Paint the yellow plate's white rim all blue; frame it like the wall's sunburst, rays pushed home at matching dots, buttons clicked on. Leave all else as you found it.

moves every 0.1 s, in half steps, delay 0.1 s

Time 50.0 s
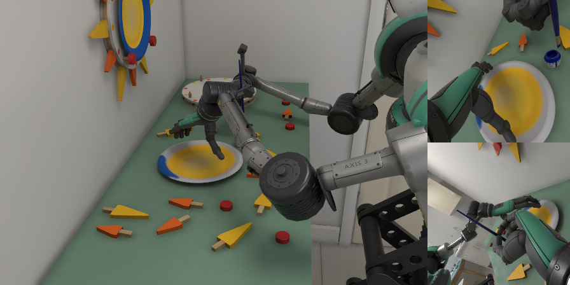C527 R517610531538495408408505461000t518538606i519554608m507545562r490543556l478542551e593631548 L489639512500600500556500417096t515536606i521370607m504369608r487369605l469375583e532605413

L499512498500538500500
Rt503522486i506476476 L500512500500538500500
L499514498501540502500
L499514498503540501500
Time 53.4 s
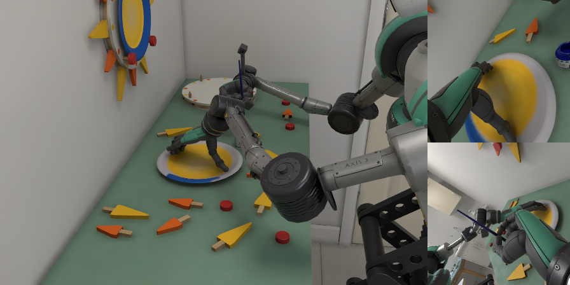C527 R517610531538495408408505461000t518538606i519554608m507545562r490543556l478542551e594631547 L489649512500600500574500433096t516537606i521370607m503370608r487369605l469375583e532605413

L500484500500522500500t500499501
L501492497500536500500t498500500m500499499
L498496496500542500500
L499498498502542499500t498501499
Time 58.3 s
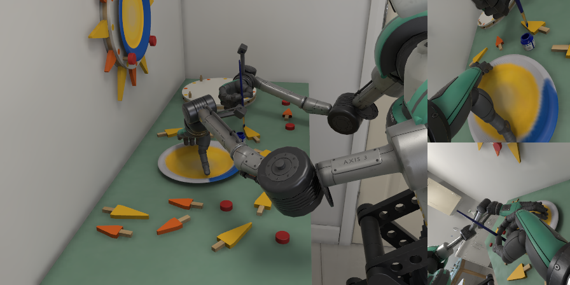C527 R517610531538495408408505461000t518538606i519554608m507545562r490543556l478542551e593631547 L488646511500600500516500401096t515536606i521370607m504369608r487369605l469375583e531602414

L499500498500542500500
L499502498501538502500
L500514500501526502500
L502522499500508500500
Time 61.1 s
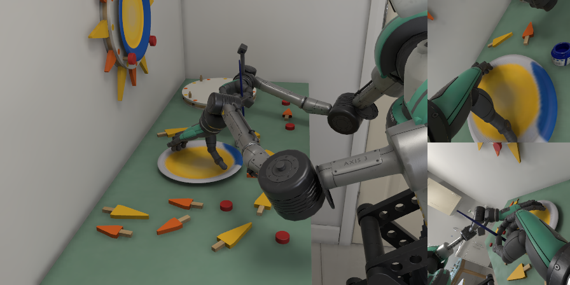C527 R517610532538495408408505461000t518538606i519554608m507545562r490543556l478542551e593631547 L489646512500600500567500426096t517536606i521370607m503370609r487369605l469375583e531604412

L499500498500532500500
L499502498500530500500
L501512497500520500500
L502522499500510500500
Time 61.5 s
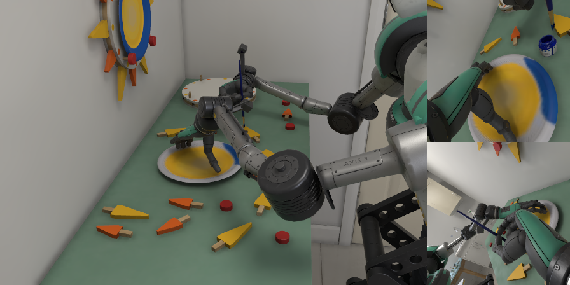C527 R517610532538495408408505461000t518538606i519554608m507545562r490543556l478542551e594631547 L489647511500600500550500413096t515536606i521370607m504370608r487369605l469375583e531603411

L502520499502516499500
L500508500502528499500
L499506498500522500500m501499500
L499506498500510500500
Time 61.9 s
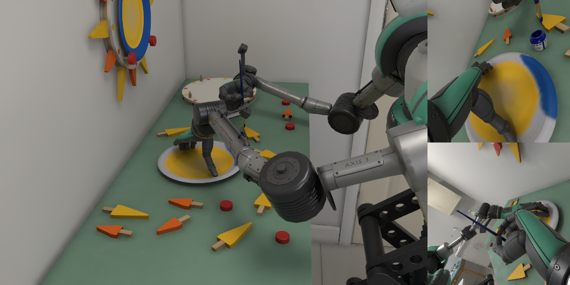C527 R517610531538495408408505461000t518538606i519554608m507545562r490543556l478542551e594631547 L489649511500600500538500407096t516537606i521370607m503370608r487369605l469375583e531604411

hold
L499506498t499500500m502499500
Lt498500500
R500500500498500505500 L499506498500508500500
R500502500495500513500 L499506498500520500500t498499501
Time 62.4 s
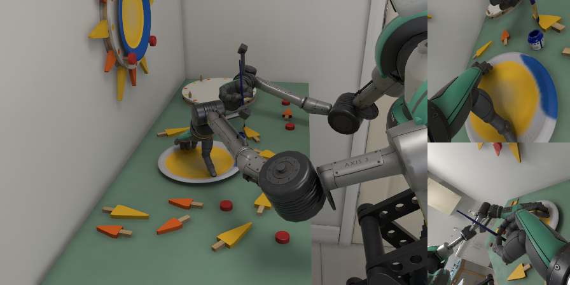C527 R517610531538495408408505461000t518538606i519554608m507545562r490543556l478542551e594631547 L489649511500600500536500407096t516537606i521370607m504370608r487369605l469375583e531604411

R500506500493500517500 L499506498500532500500
R498512501495500516500 L499506498500536500500t498499501
R498520501 L497506499500536500500m501498501
R497532504500500504500 L497506499500536500500
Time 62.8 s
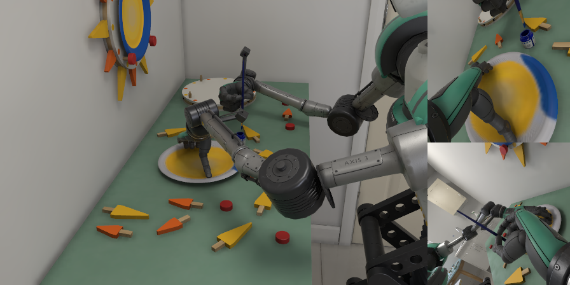C527 R517612532539496408408494461000t518538606i519554608m507545562r490543556l478542551e593632546 L489649511500600500519500402096t516537606i521370607m504370608r487369605l469375583e531603413

R497540504 L499508498500528500500m501498500
R497544504 L501508497499516498500t498499501
R499534503
hold
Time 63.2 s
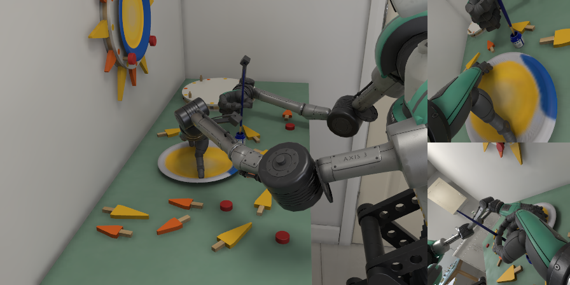C527 R517619532539496408408492462000t518538606i519554608m507545562r490543556l478542551e592632545 L488649511500600500501500400096t515536606i521370607m504370609r487369605l469375583e531602416

R500504500
hold
R499486498
R499462498 Lm500499499
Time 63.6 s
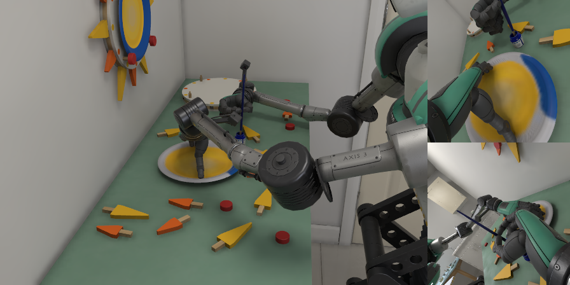C527 R517621532539497408408492462000t518538606i519554608m507545562r490543556l478542551e592632545 L488649511500600500501500400096t515536606i521370607m504369608r487369605l469375583e531602417

R499446494501498502500
R500446491504496503500e495490513 Lt497500500
R497462486511490508500e493480526
R497484479518484514500e484472530
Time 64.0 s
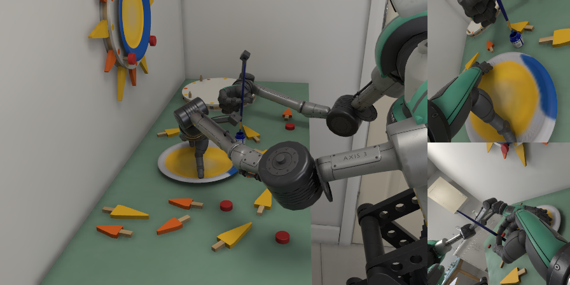C527 R517613531540498408409492460000t518538606i519554608m507545562r490543556l478542551e592631546 L488649511500600500501500400096t515536606i521370607m504370608r487369605l469375583e531602417

R495500476523478520500e477466531
R497508475525476523500e478462533
R499512476525476523500e478462528 Lt499499501
R499518476526476521500e478464524
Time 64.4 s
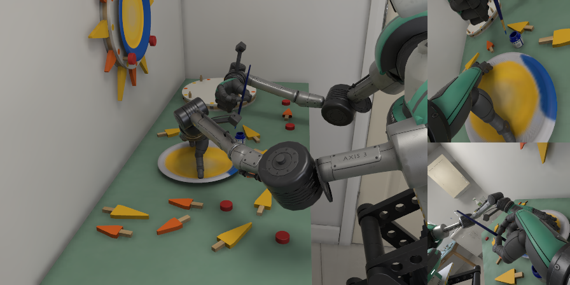C527 R517612527551516416416488447000t518538606i519554608m507545562r490543556l478542551e588625552 L488649511500600500501500400096t514537606i521370607m504370608r487369605l469375583e531602417

R499522476528476520500e478462524
R502526477529476519500e482464522 Lt499499500m500499500
R503528479528476522500e484468517
R504532480527474523500e485472514
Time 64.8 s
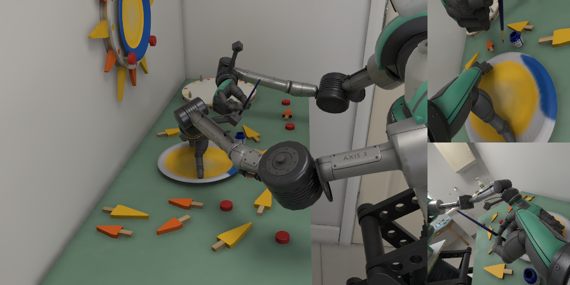C527 R518617522561539431429488431000t518538606i519554608m507545562r490543556l478542551e584618557 L488649511500600500501500400096t514536606i521370607m504369608r487369605l469375583e531602417

R505534482525474523500e485480510 Lt500500501
R505534487525476523500e489480510 Lm500499501
R505534487523476524500e493480508
R505532491520478523500
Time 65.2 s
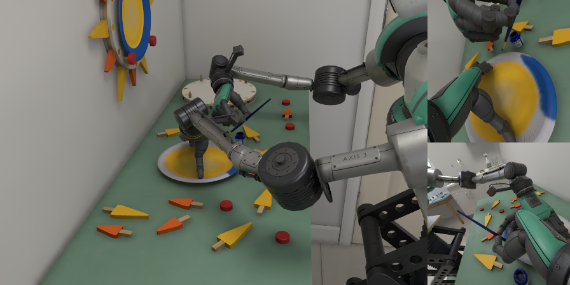C527 R519625519563559451444491418000t518538606i519554608m507545562r490543556l478542551e581613559 L488649511500600500501500400096t515537606i521370607m504369608r487369605l469375583e531602417

R505528493516482519500
R503518496512488514500
R501512497506492508500
Lm500499499
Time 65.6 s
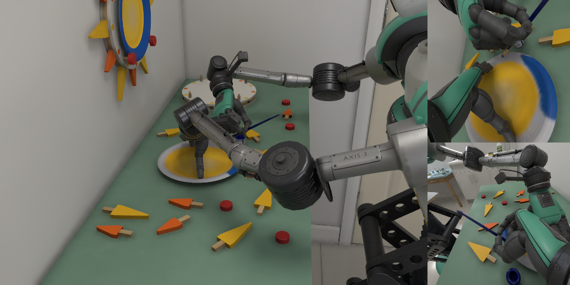C527 R520631518560573466456495410000t518538606i519554608m507545562r490543556l478542551e581611559 L488649511500600500500500400096t515536606i521370607m504369609r487369605l469375583e531602417

Lt500499500
hold
hold
R501506497499502498500
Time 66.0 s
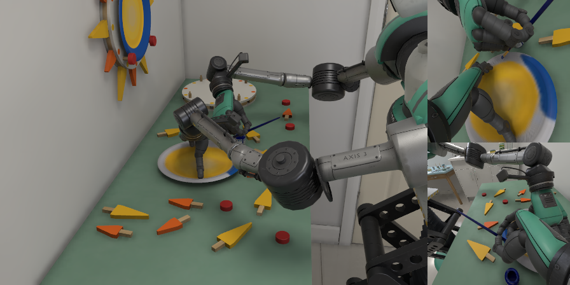C527 R519631518559574468457495410000t518538606i519554608m507545562r490543556l478542551e580611559 L488649511500600500500500400096t515536606i521370607m504369608r487369605l469375583e531602417

R503512496496504497500
R503516496496504497500
R502514495499504498500 Lm499500500
R508510476500516500500
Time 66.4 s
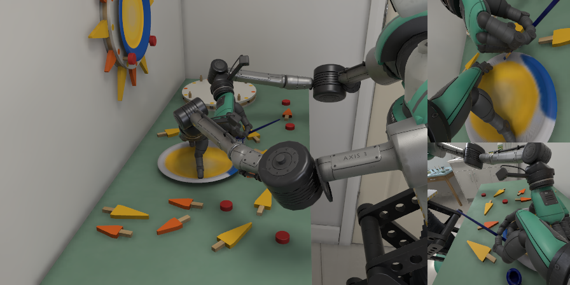C527 R520633518560573466456494411000t518538606i519554608m507545562r490543556l478542551e581612559 L488649511500600500500500400096t515536606i521370607m504369608r487369605l469375583e531602417

R518504455500532500500
R520500441500542500500 Lt500500501
R515500435500544500500
R504500431500542500500
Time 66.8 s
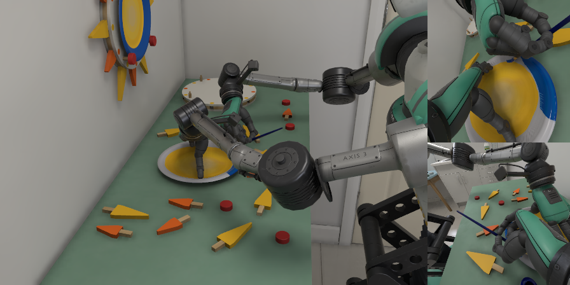C527 R522634510553573456440495420000t518538606i519554608m507545562r490543556l478542551e591616562 L488649511500600500500500400096t515536606i521370607m504369608r487369605l469375583e531602417

R497500435500540500500 Lm500500501
R499498458498526501500 Lt501500500
R507496492498506501500
R506498530500484500500
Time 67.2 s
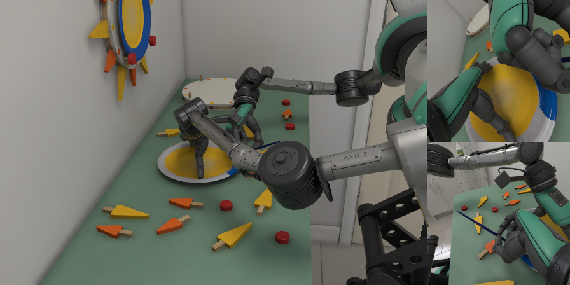C527 R523634497540573444422495437000t518538606i519554608m507545562r490543556l478542551e599618564 L488649511500600500500500400096t515536606i521370607m504369608r487369605l469375583e531602417

R503498556500468500500
R496500569500460500500
R491500569499458498500
R483500566499458498500
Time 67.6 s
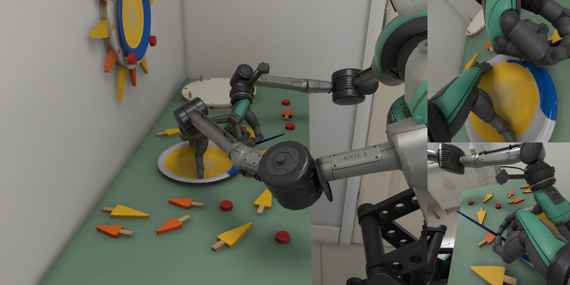C527 R524634507549573452434494425000t518538606i519554608m507545562r490543556l478542551e595617564 L488649511500600500500500400096t515537606i521370607m504370608r487369605l469375583e531602417

R478498560500460500500 Lt500499500
R488490544500474500500
R502486528
R514492520502498499500
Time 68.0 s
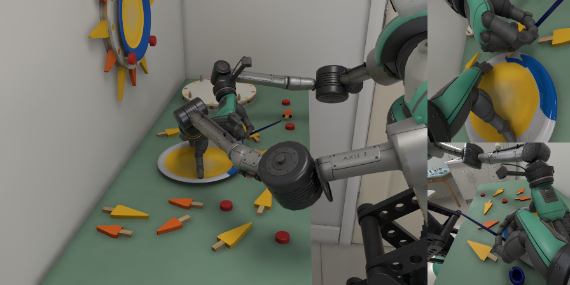C527 R521633519559572465455494411000t518538606i519554608m507545562r490543556l478542551e583613560 L488649511500600500500500400096t515536606i521370607m504370608r487369605l469375583e531602417

R515504513502502499500
R518508491500512500500
R521506465500524500500
R522500449500530500500e562510526 Lt500500501
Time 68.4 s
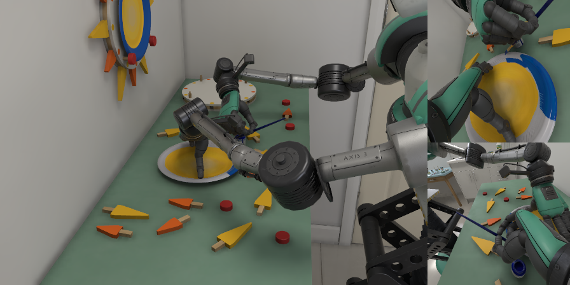C527 R524633521559572464453494412000t518538606i519554608m507545562r490543556l478542551e587613562 L488649511500600500500500400096t515536606i521370607m504370608r487369605l469375583e531602417

R519500444500530500500
R514500442500530500500 Lt500501500
R508500445500530500500
R500500464
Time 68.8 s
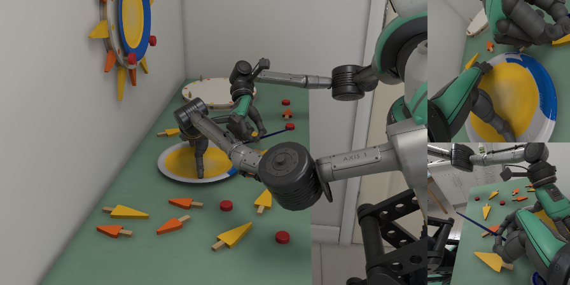C527 R527633510550573453436495423000t518538606i519554608m507545562r490543556l478542551e598615566 L488649511500600500500500400096t515537606i521370607m504370608r487369605l469375583e531602417

R493498490
R490500520497490499500 Lm500499500
R490500543497478499500
R489500554500470500500
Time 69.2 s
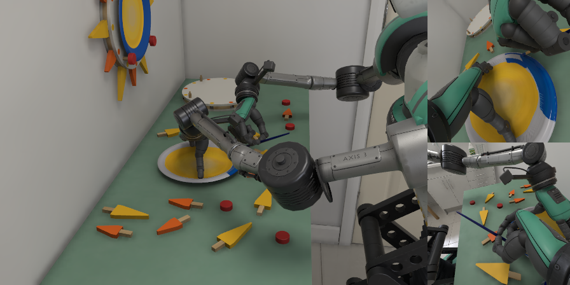C527 R527633506547573450432495427000t518538606i519554608m507545562r490543556l478542551e599615566 L488649511500600500500500400096t515537606i521370607m504370608r487369605l469375583e531602417

R484500554500468500500
R481500552500468500500 Lm501499499
R480500541500472500500 Lt501500499
R492500506502494499500
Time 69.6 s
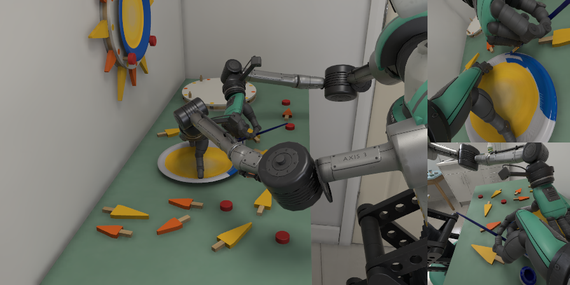C527 R524633517556573460448494415000t518538606i519554608m507545562r490543556l478542551e589614563 L488649511500600500500500400096t515537606i521370607m504370608r487369605l469375583e531602417

R505502469502516499500
R516500450500528500500 Lt500500499
R516500446500532500500
R513500445500532500500 Lt500501499m500500501
